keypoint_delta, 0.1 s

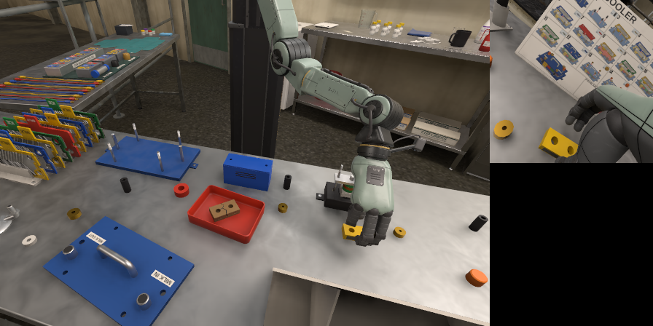R 290 473 371, 0 100 0, -25 0 -97, 54, tips 19 19 148, 31 93 150, 8 93 150, -13 49 80. Camera 518, 1 62 79, 100 -2 0

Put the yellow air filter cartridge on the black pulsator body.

R500506500497500496503500504t500503500i500497500m500497500r500499499
